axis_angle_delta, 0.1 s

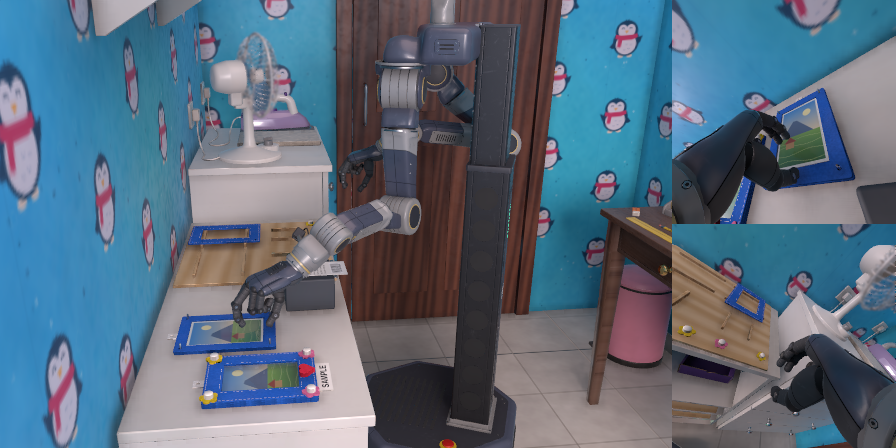R 288 -71 134, 25 4 -97, 95 16 25, 31, tips 15 24 124, 24 70 126, 6 69 125, -10 40 66, -21 39 60. L 278 630 33, 19 18 -97, -73 -64 -26, 46, tips 15 -16 124, 24 -77 126, 6 -77 125, -10 -40 66, -22 -39 59. Base. Camera -254 1665 640, 31 -89 -33, -95 -32 0

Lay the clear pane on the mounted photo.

right position: 0.0 0.0 0.0; rotation: 0.99 -0.15 0.01 0.1; thumb: 0.0 0.0 0.0; middle: 0.0 0.0 0.0; ring: -0.1 0.0 0.0; little: 0.1 0.0 0.0
left position: 1.5 0.7 0.0; rotation: 0.01 0.57 -0.82 0.1; gripper: 4.6; thumb: 0.0 0.1 0.0; index: 0.0 0.0 0.0; middle: 0.0 0.0 0.0; ring: 0.0 0.0 0.0; little: 0.0 0.0 0.0
base: 0.0 0.0 0.0
